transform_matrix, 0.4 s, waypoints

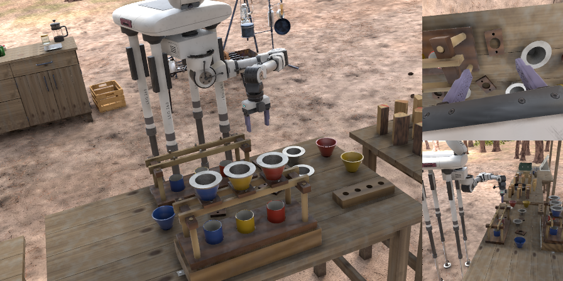R 582 43 196, 1 0 -100, 7 100 0, 80. Base. Camera 1988 -958 1010, -79 43 -45, 53 84 -12
matrix: -0.998 0.066 0.014 0.582 0.066 0.998 -0.001 0.043 -0.014 0.000 -1.000 0.196; gripper: 0.080
base: 0.000 0.000 0.000

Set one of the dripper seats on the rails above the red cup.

matrix: -0.994 0.110 0.014 0.583 0.110 0.994 -0.001 0.051 -0.014 0.000 -1.000 0.047
